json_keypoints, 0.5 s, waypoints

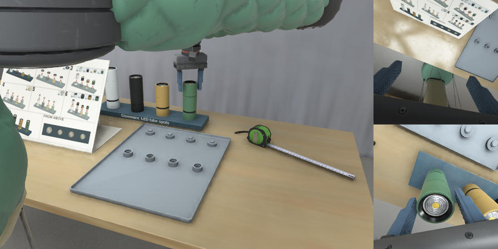R 929 -237 147, 0 0 -100, -44 90 0, 62. L 618 174 481, 0 0 -100, 0 -100 0, 110. Camera -150 -400 511, 89 14 -43, 16 -99 1
{"right": {"points": [929.0, -237.3, 267.5, 947.6, -274.3, 147.6, 911.0, -200.5, 147.4]}, "left": {"points": [618.5, 174.1, 601.4, 618.3, 109.2, 481.4, 618.2, 239.2, 481.5]}}

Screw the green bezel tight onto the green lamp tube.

{"right": {"points": [929.3, -237.1, 267.7, 943.9, -266.1, 147.8, 915.1, -208.3, 147.7]}, "left": {"points": [618.4, 174.0, 601.6, 618.1, 108.9, 481.6, 618.0, 238.9, 481.5]}}
